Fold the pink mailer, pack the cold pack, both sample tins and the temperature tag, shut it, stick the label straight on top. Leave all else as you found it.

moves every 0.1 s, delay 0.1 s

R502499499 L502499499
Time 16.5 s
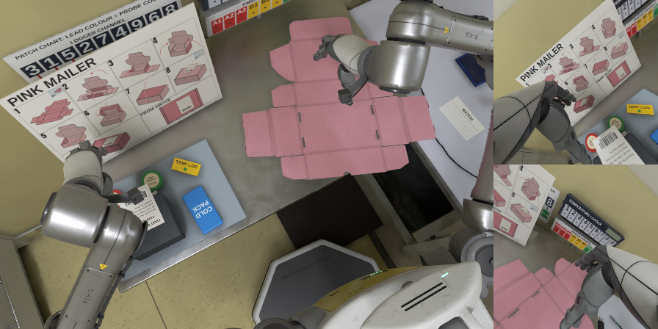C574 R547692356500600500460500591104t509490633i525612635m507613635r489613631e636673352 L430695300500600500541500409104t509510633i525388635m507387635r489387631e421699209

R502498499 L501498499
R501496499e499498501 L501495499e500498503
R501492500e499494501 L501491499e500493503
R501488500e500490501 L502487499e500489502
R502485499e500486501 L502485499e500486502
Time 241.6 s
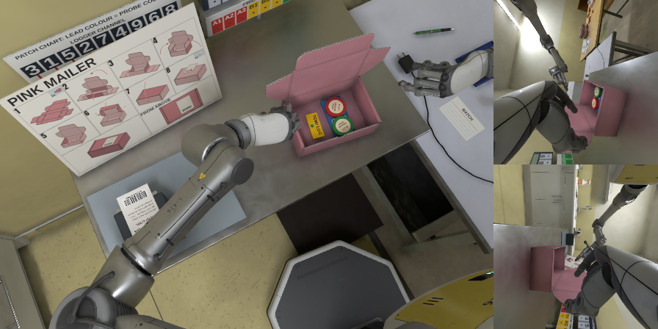C574 R594706366428552546438480424031t513518634i517584635m507547580r489543572e712652319 L518707340520570569403521507029t513482634i517421635m507453580r490456571e444661232

R490498500 L494498502517506498500t499504501i499492501r500500501
R494499513 L493498515511504499500t500501500
R488500527 L493499530e511513524
R481501532 L495500538e510506534
R478501527 L500501535e510504532
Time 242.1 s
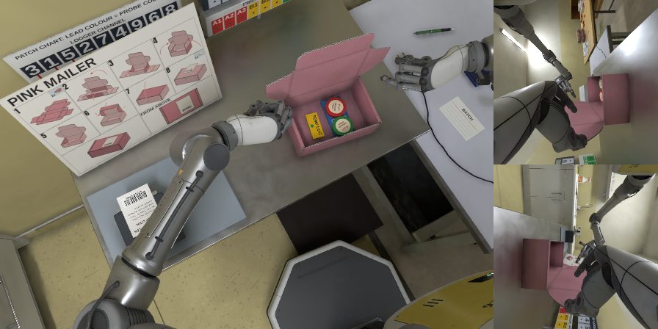C574 R585706371428552546438480424031t513518634i517584635m507547580r489543572e704655326 L515706346528552581404520520031t513482634i516417636m507453580r489456571e449671231

R477499511500500500500 L510500522e508502525
R479497496 L518498510
R487497491 L515497501
hold
hold
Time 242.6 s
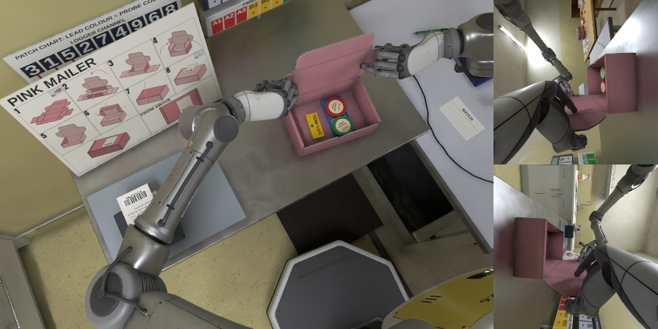C574 R574706377427552545438479424031t513518634i517584635m507547580r489543572e696657332 L519706358528552580404520520031t513482634i516417636m507453580r489456571e452672242

hold
hold
hold
hold
R501499498
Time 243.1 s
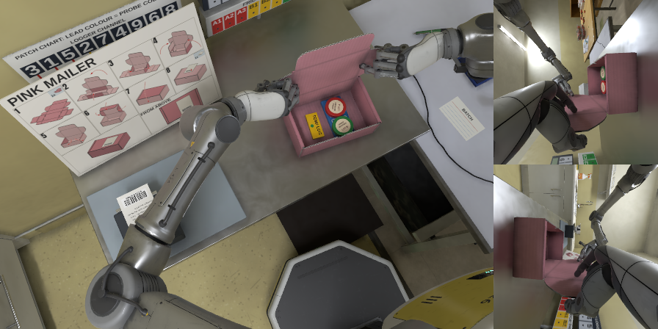C574 R574706377427552545438479424031t513518634i517584635m507547580r489543572e696657332 L519707358528552580404520520031t513482634i516417636m507453580r489456571e452672242

hold
R501499499
hold
hold
R500499496500507500500 L502500498500492501500
R499499494500515499500 L503500496499485501500
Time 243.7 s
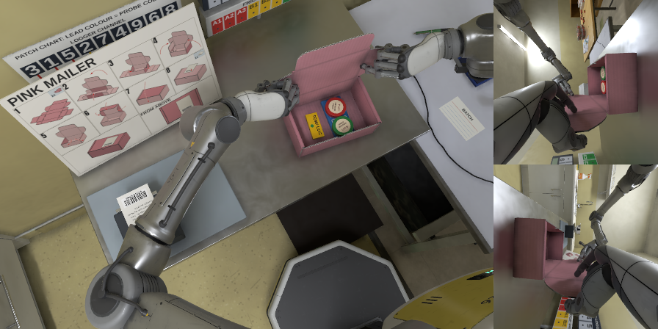C574 R575706377427552545438479424031t513518634i517584635m507547580r489543572e696657332 L519707358528552580404520520031t513482634i516417636m507453580r489456571e452672242

R499498492500517499500 L505498493499483500500e495497490
R500498492499515499500 L507497492500485499500e510524485
R499499492499515499500 L509497494500486499500e527550480
R498499493499517499500 L508498496499483500500e542564478
R497499493499519499500t500502500 L506498496499481500500e553566480
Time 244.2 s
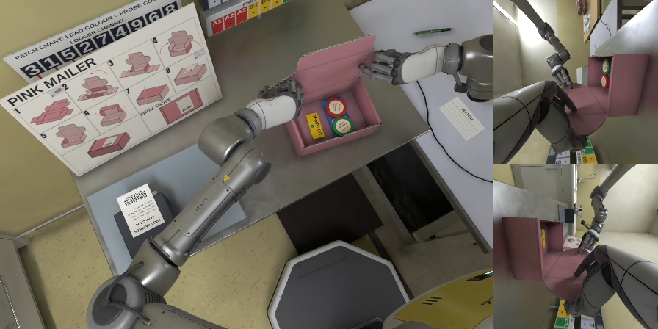C574 R575706375443554561420480443033t513516634i517584635m507547580r489543572e700662326 L521707356507555583402520495033t513484634i516416636m507453580r489456571e454678236

R496498492499519499500 L506498496499480500500i500500499
R496498492499519499500t500503500 L506498496499480500500t500496500
R495498492498519499500t501504500i499500500 L506499497498479500500
R495498492498519499500 L508499497498479500500i500503500m500500499
R494499491498519499500 L509498496498480500500t501492499i501507500m500500498r500500498
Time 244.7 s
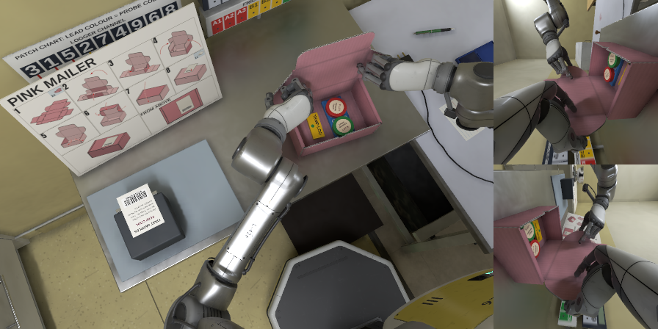C574 R574706372466557575406480473033t513517634i517583635m507547580r489543572e698671322 L523707354481558579409519463033t513484634i516417635m507453581r489456571e480705229

R493499490498519499500t500503500 L510498496498480499500t501488498i501511499m500500496r500500497
R492498490497519499500 L510498497498480499500t501490499i501507499r500500497
R491498491497519500500t501503500 L511499498498480499500t499502501i499493501m500500502r500500502e552513509
R489498491497519500500 L512498499497480498500t499506501m500500502e541507513
R486498490496519500500 L515498501497481497500t499506501m500500502e535503517
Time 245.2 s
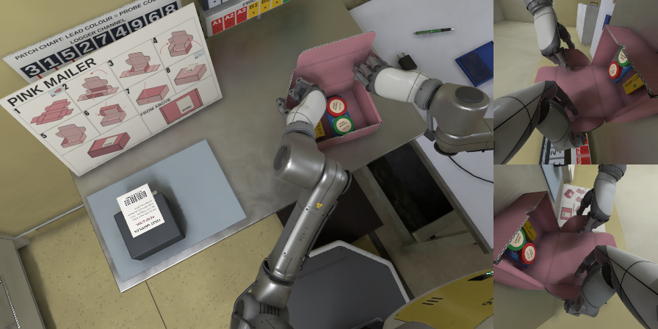C574 R573706369492562578402481505032t513518634i516584635m507547580r489543572e687684320 L526707353457562566427519435023t514478634i517424635m507453577r489457569e509717230

R481497489495518500500 L520497502496482496500t500503500m500500501e533500522
R483495490493513504500 L517496502497487493500i500498500e517498519
R493493494493504510500 L507493499501495488500t500499500i500498500e486496509
R503491498493498515500 L497491497504502483500t501497500e461494499
R507490500492495518500 L492490495505505481500e460494492
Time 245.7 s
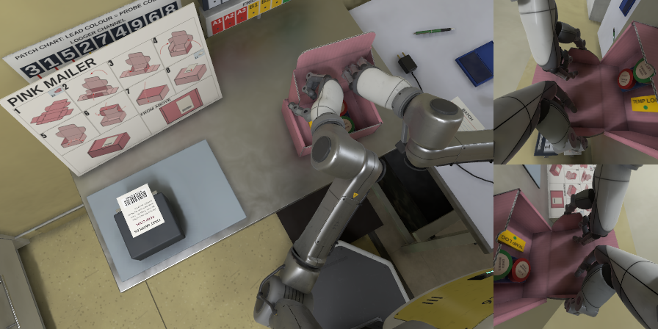C574 R567705365506570571408477530031t513519634i516584635m507547580r489543572e672694318 L533706354451570552447523418035t513486634i516417635m507453580r489456571e518717237

R507490501492494518500 L491490495505506481500t501496500
R508491501493494518500 L492491496505506481500
R508492501493494519500 L492492496505506480500t501496499i500501500
R508493502492494519500t500501500 L492493496505506481500
R508493503492495518500 L491492496505505481500
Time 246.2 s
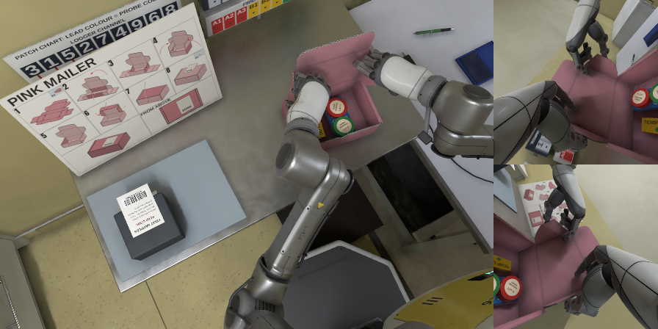C574 R570701366476576560416453527031t513519634i516584635m507547580r489543572e686692311 L530702352482577561451547426032t513483634i516416636m507453580r489456571e504715231

R508493503491495518500 L491493497504505480500
R508494503490496517500 L490494497503504480500t500498500
R508494504489497516500 L490494498502503480500
R507494505488498516500 L490494499500503480500
R507495506487498515500 L490495499499502480500
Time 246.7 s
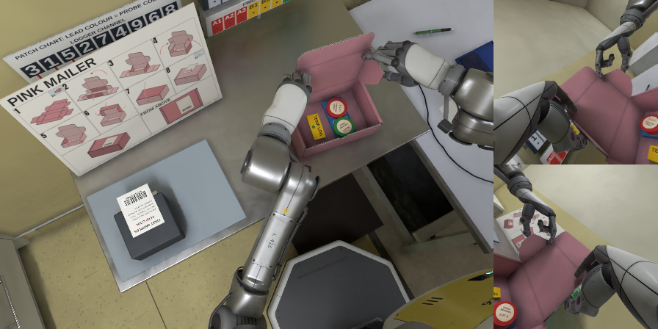C574 R573698367448574543431434531031t513518634i516584635m507547580r489543572e694692303 L527698352513574566466566433031t513482634i516417636m507453580r489456571e495713224

R507495506486498515500t500501500 L489495500499502479500
R507496506486498514500 L490496500498502479500i500499500
R505497506485499513500 L490496501496501481500
R504497507483499510500 L491497503493501482500
R501498508482499506500 L493499506490501484500
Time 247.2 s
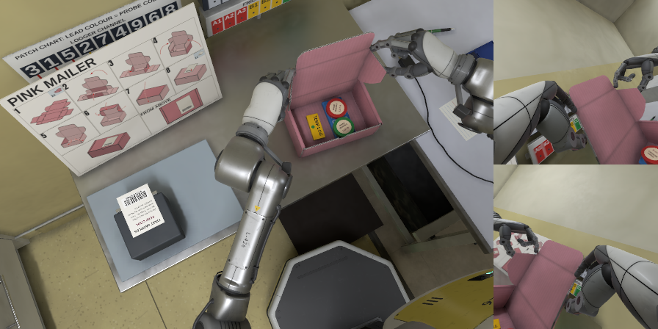C574 R575696370429566523448428546031t513518634i516583635m507547580r489543572e697691301 L523696352541566563489572431030t513481634i516417635m507453580r489456571e488710222

R497501509481498501500 L496501509486502487500t500500501
R493502508483495497500 L499502510484505492500
R491502505486490493500t500500499 L502501509485510496500
R490501503489486491500 L504502507486513499500
R491501501492485491500 L505501506488515501500
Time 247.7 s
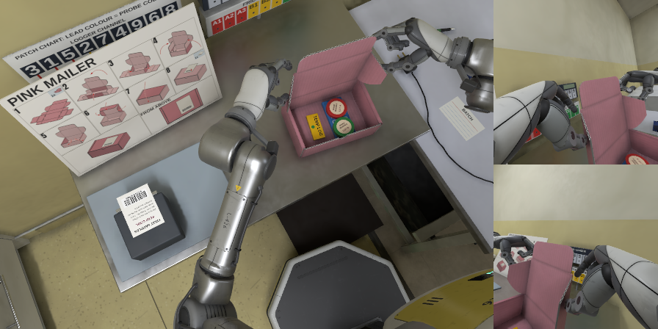C574 R573697373427569496444445562031t513518634i516584635m507547580r489543572e700675317 L522697356559569543496555417031t513482635i516416635m507453580r489456571e479703231

R491501499493484492500 L507501505490516502500e475470533
R490502498494483493500t500501501e467417552 L509502504492518502500t500500499e483473534
R492501499496484495500 L510502503494516501500e491478531
R496501497498490496500 L506501502496510500500
R499499497499496498500
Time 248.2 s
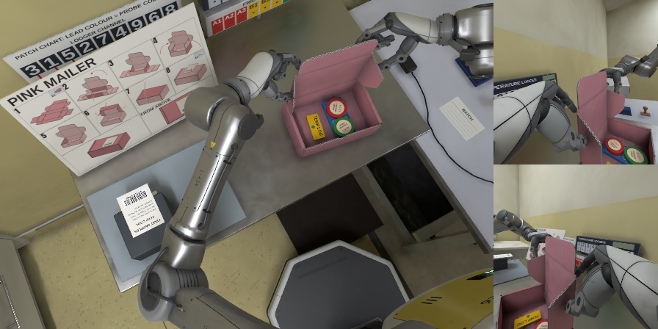C574 R568699373442575468422460548033t513517634i516584635m507547580r489543572e688633344 L527699358565575510469539414032t513483634i516416635m507453580r489456571e467688248

Lt500498500
hold
Rt500502500 Lt501497500
hold
R499500496501499501500t500503500i500498500 L501499497501500499500i500503500
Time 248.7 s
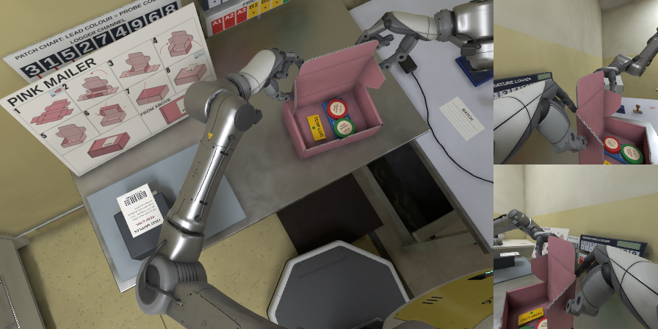C574 R569699372443575467421461547032t513517634i516584635m507547580r489543572e687632345 L527699358565575509467538414033t513484634i516416635m507453580r489456571e467688248

R502500490502498504500t501506500i500495500 L504499492504501498500t501495500i500505500
R504500487502499506500t501505500 L507500488506501497500i500505500
R502500489499505506500t501505500i500495500 L507500490503496495500i500505500
R498500493496510505500t501505500i500495500 L505499495500491494500t501496500i500505500
R496500495493512505500t500501499i500495500 L504499499498488492500t501496500i500505500
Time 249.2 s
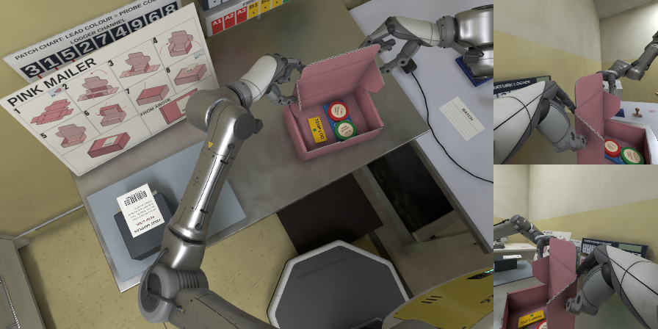C574 R570699369439572468424456547028t513519635i516579635m507547580r489543572e692638341 L529699355568572513470544415028t513482634i517422636m507453580r489456571e468691243

R496500497493512505500i500495500 L504500500498488492500t500499500i500505500
R496500498494512505500i500495500 L504500500499488491500i500505500
R496499497494512506500t500501500i500495500 L504500500499488491500t500499500i500505500
R497499497494513506500i500495500 L504500500499487492500i500505500
R497500498494513505500i500495500 L503500501498487493500i500506500
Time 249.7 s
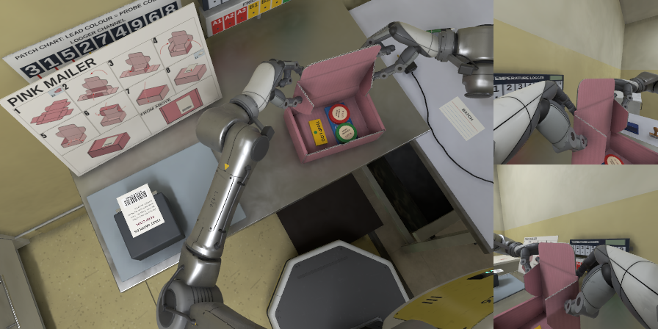C574 R568699369427564474438457566027t513516634i517572636m507547580r489543572e697661329 L530699356573563525494544410026t513484634i517429636m507453580r489456571e475700236

R498500500493513504500i500495500 L503499501497487493500i500506500
R497500501493513504500i500495500 L502499501497488493500i500506500
R498500501492513503500i500494500 L501500501496488493500i500506500
R498500500491512502500i500494500 L500500501494488493500t501489499i501508498r500500499
R498499500491511501500i501494500 L500498501493489493500i501506497m500500498r500500498
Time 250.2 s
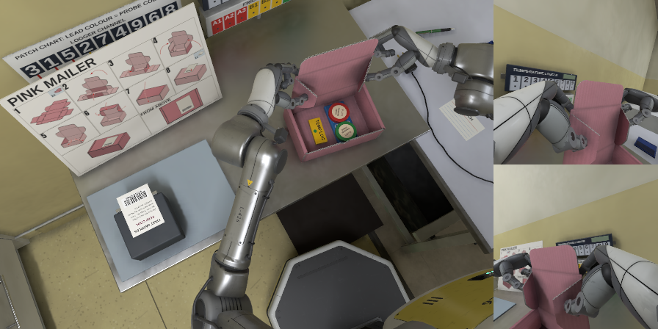C574 R567698370419556484459464584023t513516634i517563636m507547580r489543572e692689310 L531698358574555538520536409022t513484634i517438636m507453580r489456571e494711232

R499499501491510500500t501510499i501492497r500500499 L500499501493491494500t501486498i501507497m500500497r500500497
Rt501512499m500500498r500500498 L500499500496494496500t501489498i501507498m500500497
R499499499498503500500t501513499i501493498m500500497r500500497 Lt500491499i501507498m500500497r500500498
Rt501511499i501493498m500500497 Lt500492499i502509497r500499498
Rt500510498i501491497m500500497r500501497 Lt500491499i502510497m500500498
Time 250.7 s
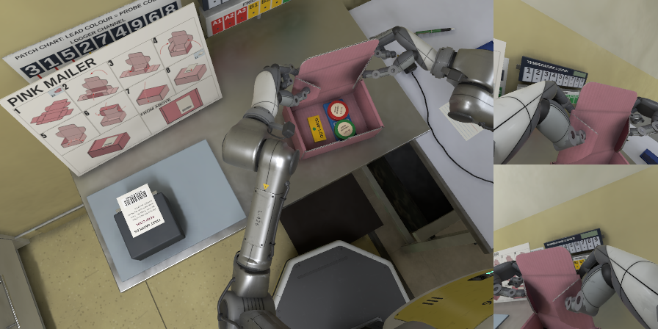C574 R566698370417554487468473591014t514523634i518558635m507547578r489544570e688695305 L531698358574553542532527409010t515474633i518442635m507453576r489456568e501714233

Rt500510498i502489496m500500497 L500499499t500489498i502510497m500500498r500499498
Rt500511498i502489497r500501498 Lt500488497i501510496
Rt500511498i502490497m500500498 Lt500487497i501511496m500500497r500499497
R500499499501499500500t500508499i501493498m500500499r500500499 Lt500491498i501508498r500500498
R501499497503497500500t500501500i500499499m500500501r500499500 L500499497502503502500t500499500i501501500m500500501r500501500
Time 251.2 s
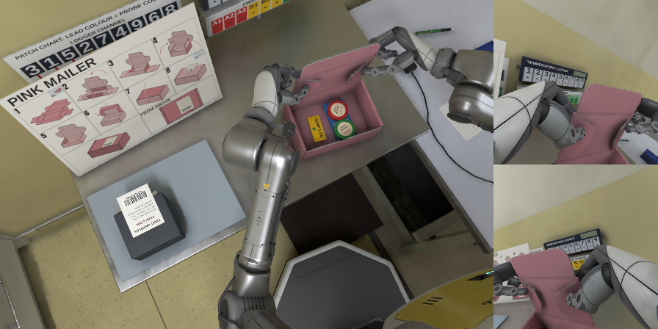C574 R566698370417554487469473591004t515529633i519552634m507547574r489545566e688696305 L531698358573553542532527409001t516469633i519449633m507453573r489455565e501714233

R501499495505495500500t499497500i499503500m500500501r500500501 L501499496504506504500t499502500i500498500r500501502
R501499495507493499500t499497500 L501499496505508505500t500502500i500497500r500500502
R500499496508491499500t500498500i500502500 L500499496505509506500t500502500
R500499497508490499500t500498500 L500499497505510506500t500501500i500500499
R501500498507490498500t500497499i500502499 L500500497505511505500t499503500i500498499
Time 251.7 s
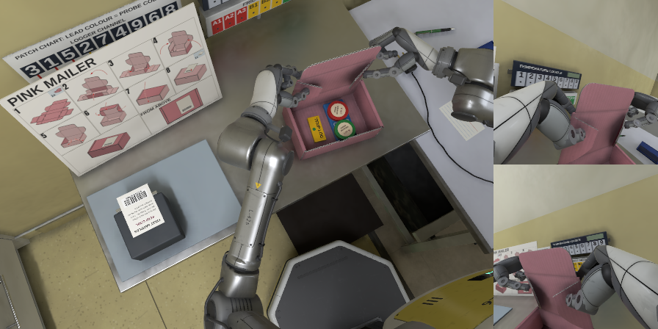C574 R567698369419556484460465584010t515526634i518556635m507547575r489545567e692689309 L531698357574556538521535409007t515472633i519445634m507453574r489455566e493711232

R501499498506489498500t499493500i499509500m500500502r500499501 L499499497504511505500t499506500i499490500m500500502r500500501
R501499498506489497500t498489500i498519500r500499503 L499499497504511506500t498511500i498480500r500501503
R502499498506489496500t498487500i498527499m500499503r500499503 L498498497503511506500t498514500i498473500m500500502r500501504
R502499498505489495500t498489500i499522499m500500502r500500503 L498499497501511507500t498516499m500500502
R503498499505489495500t499493500i500507501m500500502 L498498497501511507500t497516499i499488501m500500504r500500502
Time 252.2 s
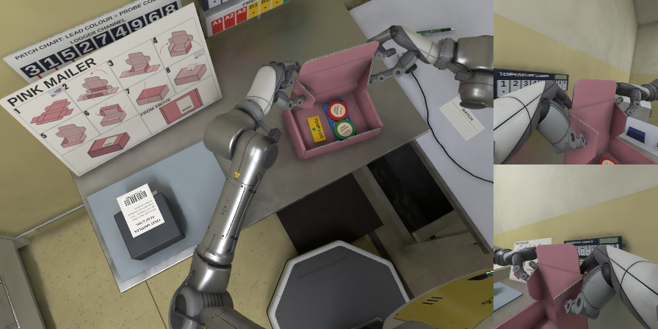C574 R567699368425562477443458570032t513514634i516576634m507547577r489544570e697670323 L531699356574561528499542409029t513484634i517424634m507453576r489456569e478702235

R506497501505490495500t500501500i500497501m500500502r500500501 L495498497501510507500t499507500i500495501
R518493506504494496500t501504500i500495501 L481497494501507504500t500500501
R530486511502499497500t501505500m500500501 L468496492500505503500t501495501
R531478511502504493500t500504500 L467500495500508504500t501495500
R522473508504507488500 L475506501500513507500t501496500
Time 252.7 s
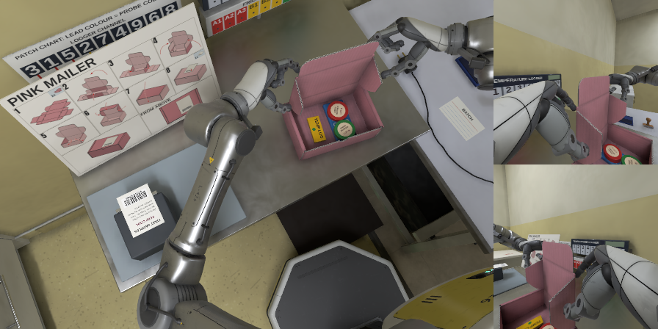C574 R575697371432568473432457560037t512511633i516582635m507547580r489544571e700644334 L524699354571568518482543411046t511495634i516411635m507453580r489456571e466691237

R511473504505508485500t500503500 L484511507500516508500t501497500
R504474503505509484500t500503500 L491513509500517509500t501497500
R502474503505510484500t500503500 L494514510500517509500
R501474501506510485500t500503500 L494513509500517509500t501497500
R501474500506509485500t500503500 L495513509500517509500
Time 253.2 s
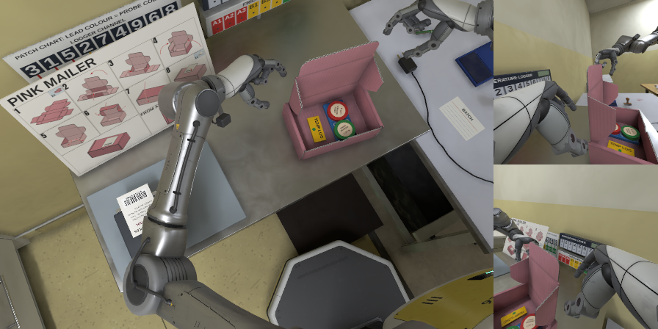C574 R582684375449585488433469567032t513516634i516582635m507547580r489544571e706639330 L515705356564577500454539420041t512489634i516411635m507453580r489456571e463682250

R500475500506509484500t500503500 L496513508500517509500
R498475500505510484500t500503500 L497513509501516509500
R493477498505510485500 L498514509501516509500
R480481492505509485500 L505515510500517509500
R467486486505507486500 L512515511500516509500
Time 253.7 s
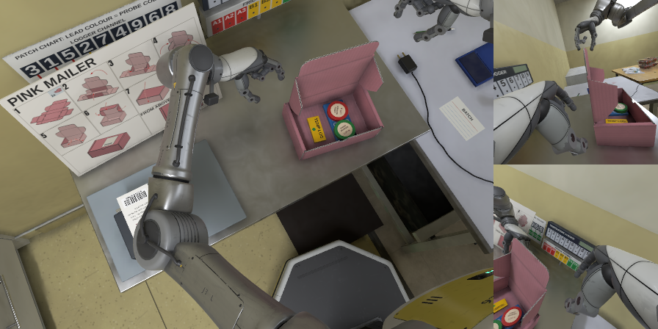C574 R582672377472596503439480576028t514520634i516582635m507547580r489544571e700631336 L513713361549586484427531439039t512487634i516411635m507453580r489456571e469675268

R455492480504506488500 L524515511500513508500
R449495477503505490500e428505534 L534514510501510506500
R447498476503504492500e426504528 L541513509501508505500
R449499477503503494500e429503521 L542512508501507505500
R453500479e439503514 L543512508500507505500
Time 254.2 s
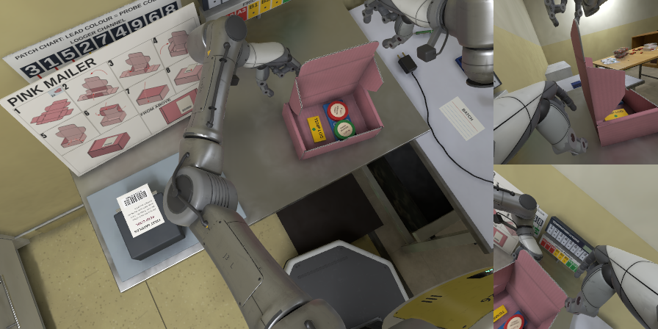C574 R562669368492599512444486582028t514520634i516582635m507547580r489544571e669633353 L525721367535590475412522457039t512487634i516411635m507453580r489456571e482671285

R458501482e449505508 L540512507500506504500
R474501489500500499500 L529510498501504502500
L515510488
L505506487
hold
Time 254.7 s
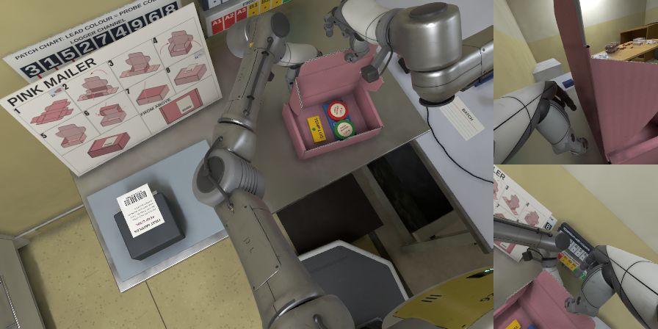C574 R545669362496599513445487583028t514520634i516582635m507547580r489544571e647634357 L541728368527592472408517465039t512487634i516411635m507453580r489456571e493672290

hold
hold
hold
hold
R500505498501500501500t500502500i500497500 L501499496
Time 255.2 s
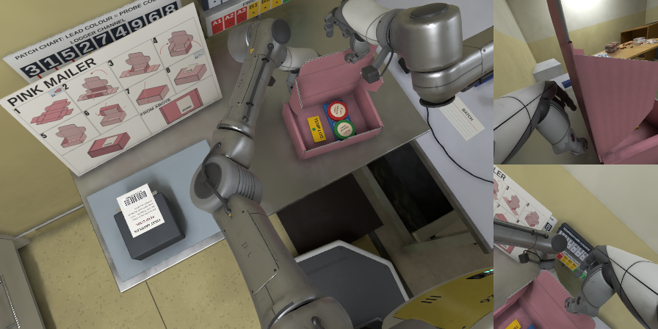C574 R545669362496599513445487583028t514520634i516582635m507547580r489544571e647634357 L542729367528592473408517465039t512487634i516411635m507453580r489456571e492674289

R500511498502501501500t500503500i500496500 L501499494500501500500
R500515498502501501500i500496500 L501499495
R500515499503500501500t501503500i500496500
R500515498503500501500t501503500i500496500
R500513498i500496500
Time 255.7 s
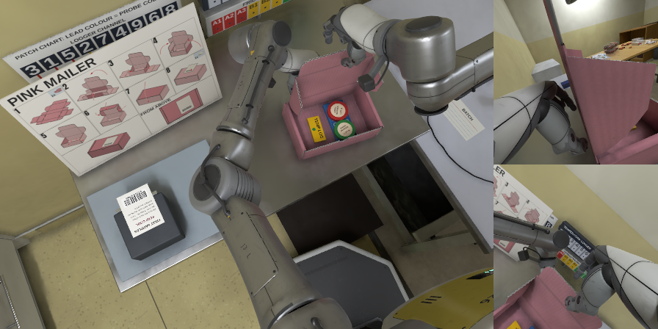C574 R545675362494599516446483583023t514523634i516577635m507547580r489544571e648639356 L542729365527592473408517466039t512487634i516411635m507453580r489456571e491674288

R500508498t501503500i500496500
R500503499501500500500i500496500
Rt501503501i500496500
Ri500496500
R501499498t501503500i500496500
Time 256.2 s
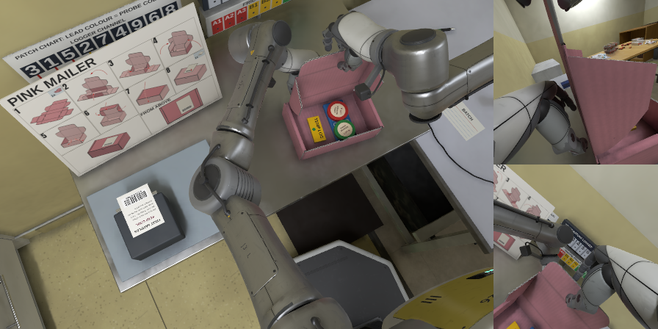C574 R545679362494598518446481582016t515527634i517572635m507547580r489544571e648642355 L542729365528592472408517466039t512487634i516411635m507453580r489456571e491674288

Rt501505500i500495500
Rt501505500i500495500
Ri500495500
Rt501504500i501495500
Rt501504500i501495500
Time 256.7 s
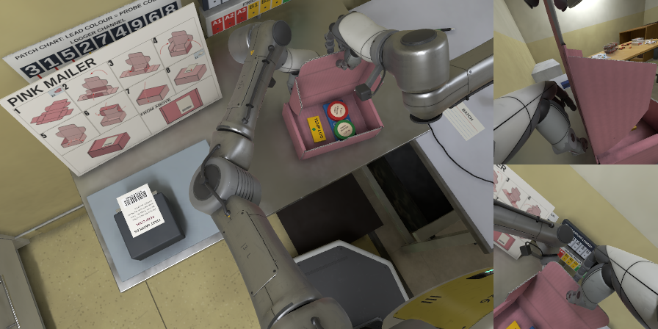C574 R546679362494598518446481582006t516533634i517565636m507547580r489544571e648642355 L542729365528592472408517466039t512487634i516411635m507453580r489456571e491674288

Rt501505500i501495500
R500499498501500500500t501504500i500495500
R502500494507500502500t501504500i500495500
R503501489513500505500t500504500
R504502485516500506500t500504500i500498499e500515496
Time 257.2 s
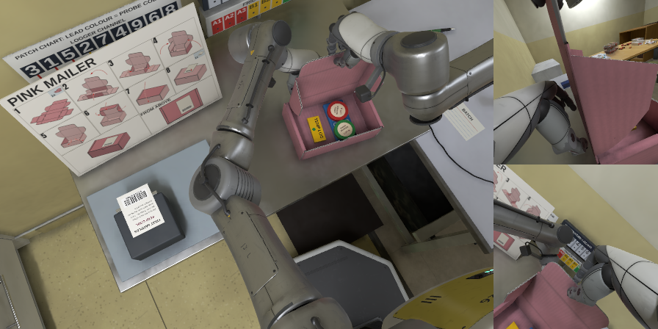C574 R546679361492597524447475581000t517540634i518558636m507547580r489544571e648645355 L542729365528592472408517466039t512487634i516411635m507453580r489456571e491674288

R505503485517500506500t500506498i501492497e499514496
R504503485518500505500t502516494i504480492m500500497r500500497
R504504485517500505500t503525488i506471486
R504505485517500506500t503527487i506470484m500500496r500500497
R505508485518500506500t503527488i506470485m500500497r500500497
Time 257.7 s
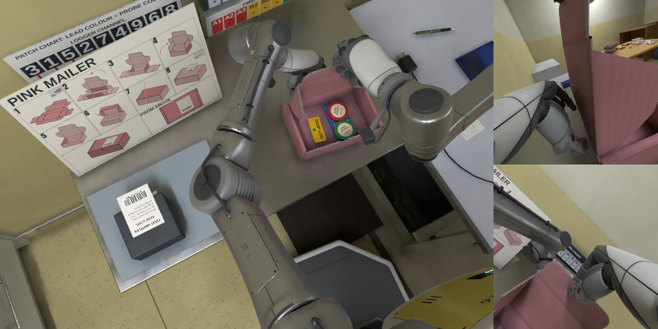C574 R547680356484586549450450571000t517542634i518556636m507547578r489544569e647651353 L542729365528592472408517466039t512487634i516411635m507453580r489456571e491674288

R505510485518500506500t503527488m500500497r500500497e494518493
R505511486518500505500t503527488m500500497r500500497
R504512487518500505500t502526488m500500497r500501497e497524490
R504514487517500505500t502526488m500500497r500501497e501532485
R504514487517500505500t502526488m500500497r500501497e504534483
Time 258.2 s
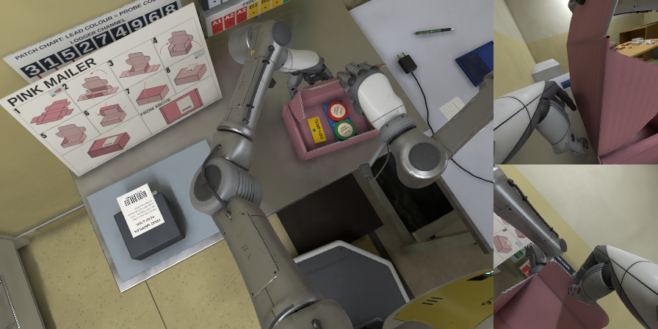C574 R550682350476564573457426551000t517543633i518556636m507547573r489544564e645662349 L542728365527592473408517466039t512487634i516411635m507453580r489456571e492674288

R503515488518500505500t502526488m500500497e505532482
R502519491518500505500t502525488m500501497r500501498e506530481
R502522493517500505500t502525488e507529480
R502524494516500505500t502525489i506469484m500501499r499502499e507528480
R501525496516500505500t502525489e506526480
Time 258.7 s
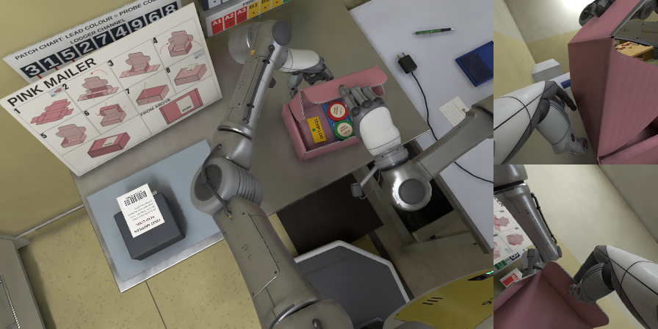C574 R551688344471537588466410526000t517544633i518557636m507548568r489546561e647678339 L542728365527592473408517466039t512487634i516411635m507453580r489456571e492674288

R499527501516500505500t502525489e504524481
R498526504515500504500t502526488e502520482
R499518504509500502500t502527487e501512489
R499510502t502527487e501504496
Rt502527488e501502499
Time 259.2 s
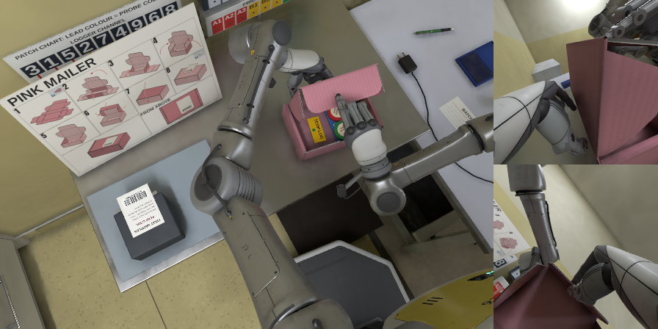C574 R551697345469509594475403501000t517542634i518557636m507548568r488547560e648689331 L542728365527592473408517466039t512487634i516411635m507453580r489456571e492674288

R500504501499500498500t502527488
Rt502527488
Rt502527488
Rt502521491i505475489
R500504501t500507498i501491497
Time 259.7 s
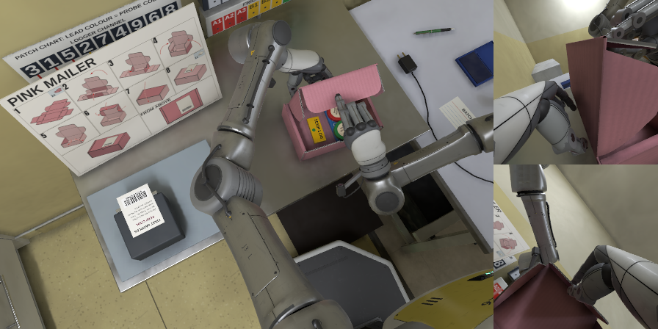C574 R551697345468508594475403500000t517542634i518557636m507548568r488547560e648689331 L542728365528592472408517466039t512487634i516411635m507453580r489456571e492674289

Rt500499500i500501500
hold
Rt500499500
Rt500499500i501497499
Rt499497500i500499499
